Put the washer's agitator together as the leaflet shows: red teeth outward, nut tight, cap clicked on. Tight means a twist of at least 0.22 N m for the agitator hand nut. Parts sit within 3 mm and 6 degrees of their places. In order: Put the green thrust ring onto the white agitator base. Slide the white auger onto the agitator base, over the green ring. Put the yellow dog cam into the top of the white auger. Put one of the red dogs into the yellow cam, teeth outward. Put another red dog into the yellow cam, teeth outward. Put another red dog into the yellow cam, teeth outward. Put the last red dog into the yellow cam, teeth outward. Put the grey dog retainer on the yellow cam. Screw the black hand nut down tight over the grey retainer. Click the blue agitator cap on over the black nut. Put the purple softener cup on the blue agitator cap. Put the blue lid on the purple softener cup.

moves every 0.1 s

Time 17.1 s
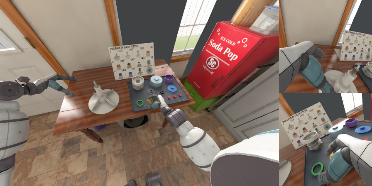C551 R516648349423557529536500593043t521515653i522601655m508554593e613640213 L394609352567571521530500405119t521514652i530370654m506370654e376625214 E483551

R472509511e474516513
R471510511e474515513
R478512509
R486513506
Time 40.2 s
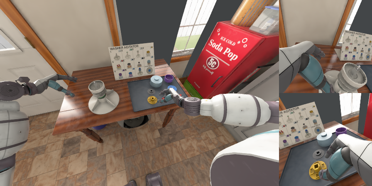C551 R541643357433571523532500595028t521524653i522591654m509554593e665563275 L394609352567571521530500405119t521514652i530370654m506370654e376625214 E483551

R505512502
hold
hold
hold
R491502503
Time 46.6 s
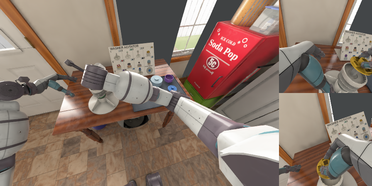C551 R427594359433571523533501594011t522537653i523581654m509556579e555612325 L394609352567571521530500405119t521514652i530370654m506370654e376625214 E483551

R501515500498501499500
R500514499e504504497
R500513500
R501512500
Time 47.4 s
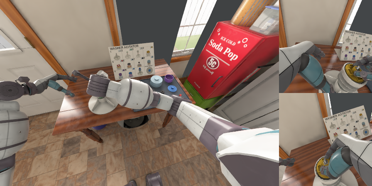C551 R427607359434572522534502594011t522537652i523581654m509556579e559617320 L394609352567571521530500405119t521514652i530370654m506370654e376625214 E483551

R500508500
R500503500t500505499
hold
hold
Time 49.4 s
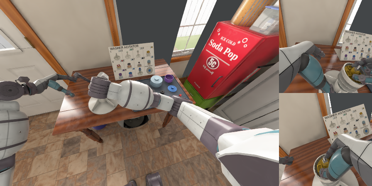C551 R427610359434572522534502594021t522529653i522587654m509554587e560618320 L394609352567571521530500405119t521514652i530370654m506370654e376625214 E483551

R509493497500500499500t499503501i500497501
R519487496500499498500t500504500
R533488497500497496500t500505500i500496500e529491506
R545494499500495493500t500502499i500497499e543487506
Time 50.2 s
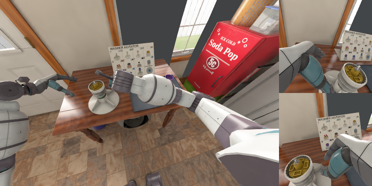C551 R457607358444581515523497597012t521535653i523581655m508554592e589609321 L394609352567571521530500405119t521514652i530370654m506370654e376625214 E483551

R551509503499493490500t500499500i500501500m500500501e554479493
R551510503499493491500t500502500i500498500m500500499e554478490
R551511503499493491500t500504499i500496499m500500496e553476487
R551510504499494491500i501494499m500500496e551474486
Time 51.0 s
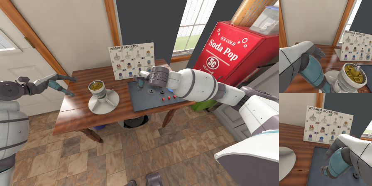C551 R502617361467594505502495600012t521536653i523581655m508554592e632588309 L394609352567571522530500405119t521514652i530370654m506370654e376625214 E483551

R550513504499493491500m500500501e540467477
R550513504500494491500e537466477
R549515503500494491500
R549516504499493491500
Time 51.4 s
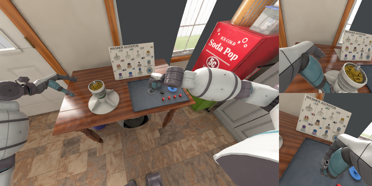C551 R521623362478598503493495600012t521535653i523581655m508554593e649573299 L394609352567571521530500405119t521514652i530370654m506370654e376625214 E483551

R548515504499493491500
R548518503499494491500
R545520503500494491500
R541521503500494492500
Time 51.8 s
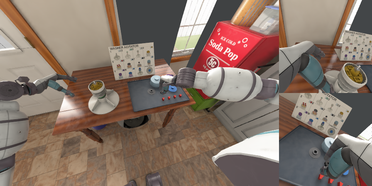C551 R545631364493600501481498598012t521535653i523581655m508554593e659561290 L394609352567571521530500405119t521514652i530370654m506370654e376625214 E483551

R529520502499495494500
R518517502499497496500
R508511501500499498500
hold
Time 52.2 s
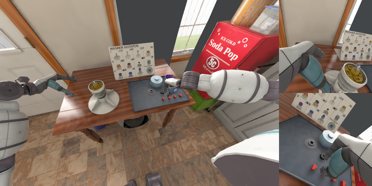C551 R554638365500600500476500597012t521535653i523581655m508554593e661558286 L394609352567571521530500405119t521514652i530370654m506370654e376625214 E483551

hold
hold
R494508497
R489516494500501500500
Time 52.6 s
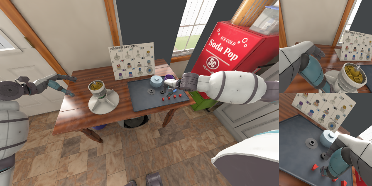C551 R553641364500600500476500597012t521535653i523581655m508554593e661559287 L394609352567571521530500405119t521514652i530370654m506370654e376625214 E483551

R488522493
R490522494500501500500e492515506
R493519496
R497514498
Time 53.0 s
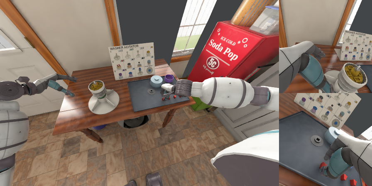C551 R549649362500600500478500597012t521535653i523581655m508554593e658565289 L394609352567571521530500405119t521514652i530370654m506370654e376625214 E483551

R499512499
R500511500
hold
hold
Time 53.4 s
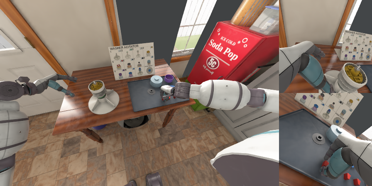C551 R549653362500600500478500597012t521535653i523581655m508554593e657568289 L394609352567571521530500405119t521514652i530370654m506370654e376625214 E483551

R500500500
hold
Rt500502500i500498500
Rt500505500i500495500
Rt500505500
Rt500505500i501494500
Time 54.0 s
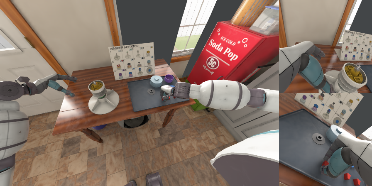C551 R549653362500600500478500597007t521539653i523578655m508554593e657568289 L394609352567571521530500405119t521514652i530370654m506370654e376625214 E483551

Rt500500499i500499500
Rt500505498i501494498m500500499
Rt501510497i502489497m500499496
Rt501514496i502486495
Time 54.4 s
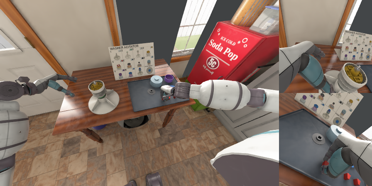C551 R549653362500600500478500597005t521539653i524575655m508554592e657568289 L394609352567571521530500405119t521514652i530370654m506370654e376625214 E483551

Ri502487496m500500496
Rt502514496m500500496
Rm500500496
Rm500500496
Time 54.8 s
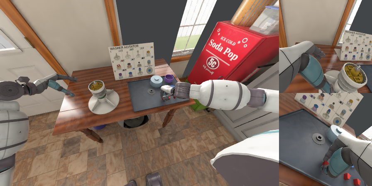C551 R549653362500600500478500597004t521540653i524575655m508554587e657568289 L394609352567571521530500405119t521514652i530370654m506370654e376625214 E483551

hold
R500498500m500500496
R498491500
R493483500m500500496
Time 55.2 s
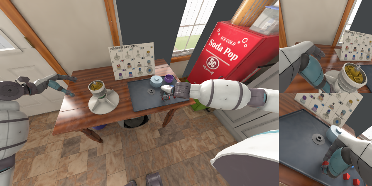C551 R549651362500600500478500597004t521540653i524575655m509554582e657567289 L394609352567571521530500405119t521514652i530370654m506370654e376625214 E483551

R481476500500500499500
R469472500501501499500m500501498
R459472501e476522525
R454474501501500499500e470525530
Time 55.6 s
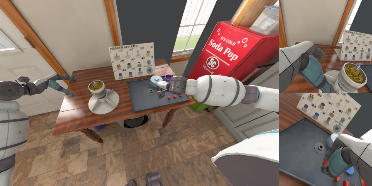C551 R537640362500600501479499598004t521540653i524575655m509555579e652573295 L394609352567571521530500405119t521514652i530370654m506370654e376625214 E483551

R452475501
R452476500500500498500
R452476500
R451477500501500499500e453521534
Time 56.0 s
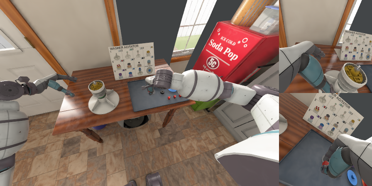C551 R517629362502600501479499598005t521540653i524575655m509555579e635584309 L394609352567571521530500405119t521514652i530370654m506370654e376625214 E483551

R451479501501500499500e450517533
R450479501501500499500e447515532
R450479500501500499500e445512530
R451480500501500499500e445509528
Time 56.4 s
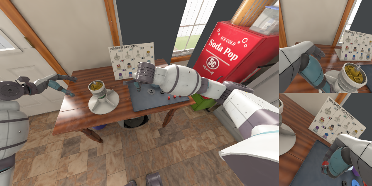C551 R495620362503600503479498598005t521540653i524575655m509555579e613591323 L394609352567571521530500405119t521514652i530370654m506370654e376625214 E483551

R451480500501500499500e444506526
R450480500501501499500e443503524
R449480501502501499500e442499522
R450482501e443497519
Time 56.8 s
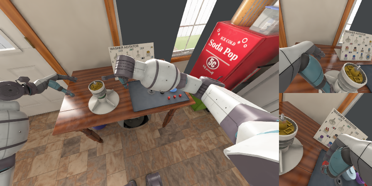C551 R474612362505600504480497598005t521540653i524575655m509555579e588592333 L394609352567571521530500405119t521514652i530370654m506370654e376625214 E483551

R450483500501500499500e444495517
R450482500t504514497m500501500e444493514
R449483500501500499500e445491511
R449486500e446490508
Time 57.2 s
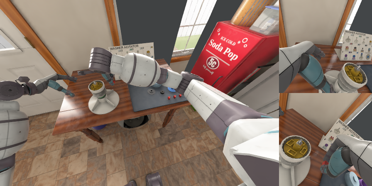C551 R452604362506600505480497598005t523540653i524575655m509556579e563589339 L394609352567571521530500405119t521514652i530370654m506370654e376625214 E483551

R450490500502500500500e449491505
R455496500e456494502
R469505500501500500500t501513496
R484511500
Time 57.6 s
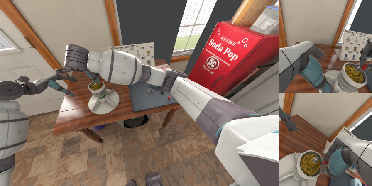C551 R435602362507600506480496598005t523540653i524575655m509556579e545586340 L394609352567571521530500405119t521514652i530370654m506370654e376625214 E483551

R496509500
R500504500
hold
hold
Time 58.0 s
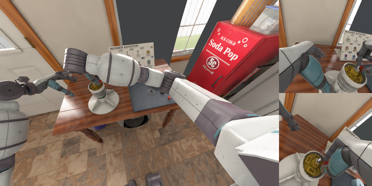C551 R432605362507600506480495598005t523540653i524575655m509556579e544588340 L394609352567571521530500405119t521514652i530370654m506370654e376625214 E483551

R500503499504503497500
R499505497507506493500e486485505
R497505496509506490500e482472509
R496502497509503490500e482468510
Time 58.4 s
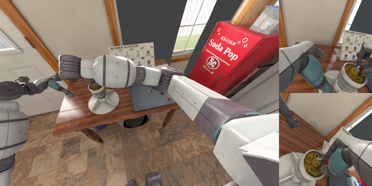C551 R432606361516598514486488598005t522540653i524575655m509556579e539582342 L394609352567571521530500405119t521514652i530370654m506370654e376625214 E483551

R498504498506501493500e489477507
R500505500e497487505
R501503500e501490504
R501502498499500500500e501491503
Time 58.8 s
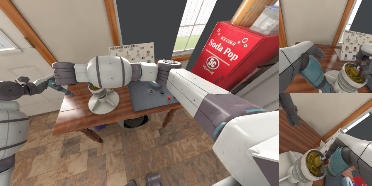C551 R432608361522596519486484598005t523541653i524575655m509556579e537574344 L394609352567571521530500405119t521514652i530370654m506370654e376625214 E483551

R501501497498500500500e501490503
R501501498496500500500e501490503
R500501501492500499500e501486504
R499501504488500498500e500483505
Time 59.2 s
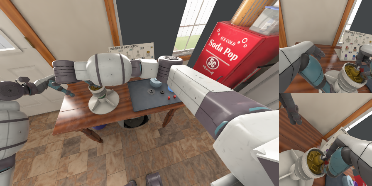C551 R432608360523596515486488598005t522541653i524576655m509556579e537570346 L394609352567571521530500405119t521514652i530370654m506370654e376625214 E483551

R498501504490500500500e502485505
R498501502495500504500e507490504
R501500502498500510500e519494504
R505501501497500514500
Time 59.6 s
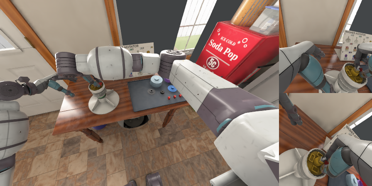C551 R431609361518598504486498599005t522541653i524575655m509556579e540564348 L394609352567571521530500405119t521514652i530370654m506370654e377625214 E483551

R508501501497500516500
R507502502497500516500e534515499
R504502502498500510500
R502503501
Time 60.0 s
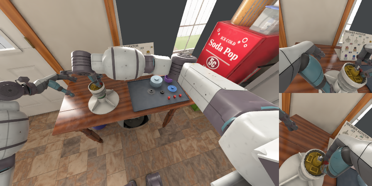C551 R433609361498600500486499599005t522541653i524575655m509556579e552569347 L394609352567571521530500405119t521514652i530370654m506370654e376625214 E483551

R500503500
hold
hold
hold
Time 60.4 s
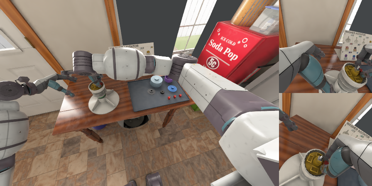C551 R433609361497600500486499599005t522541653i524575655m509556579e553569347 L394609352567571521530500405119t521514652i530370654m506370654e376625214 E483551

Rt500510497i501490497
Rt500503499i500497499
Rt500499500i500501500
hold
R501502500t500499500i500501500
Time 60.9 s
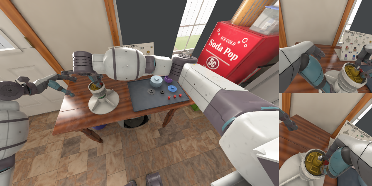C551 R433609361497600500486500599007t522539653i524577655m509556579e553570347 L394609352567571521530500405119t521514652i530370654m506370654e376625214 E483551

Ri500501500
Rt500497500i500503500
Rt500497500
Rm500500501
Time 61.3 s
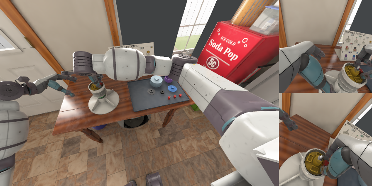C551 R433610361498600500486500599012t522536653i524580655m509556579e553570347 L394609352567571521530500405119t521514652i530370654m506370654e376625214 E483551

Rm500499507
Rm500500507
Ri499501500m500501506
Rt499500500m500501504
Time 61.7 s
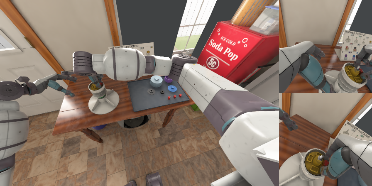C551 R433610361498600500486500599012t522536653i524581655m509556586e553570347 L394609352567571521530500405119t521514652i530370654m506370654e376625214 E483551

hold
Rm500500503
R501498500
R505489500m500500502
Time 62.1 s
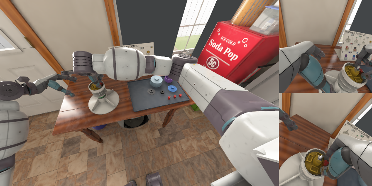C551 R434609361498600500486500599013t521536653i523581655m509556590e553569347 L394609352567571521530500405119t521514652i530370654m506370654e376625214 E483551

R512481501m500500502
R529484501
R546493502500499500500m500499502e546495499
R555501502e556497496
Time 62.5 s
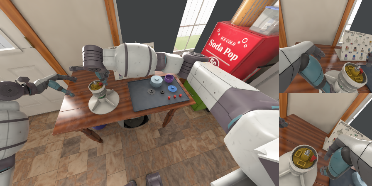C551 R448604362498600501485499599012t521536653i523581655m509555592e565567348 L394609352567571521530500405119t521514652i530370654m506370654e377625214 E483551

R557505503e558499492
R556510502499499499500e558500489
R555510502
R555511502499499499500
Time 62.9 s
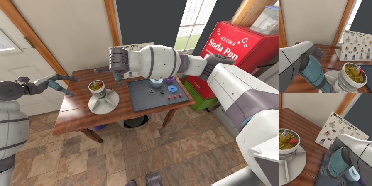C551 R472608363498600500484499599012t521536653i523581655m509555592e590567343 L394609352567571521530500405119t521514652i530370654m506370654e376625214 E483551

R555511502e558497479
R555511502500498500500e558495475
R555512502e557493472
R555513502e555492470
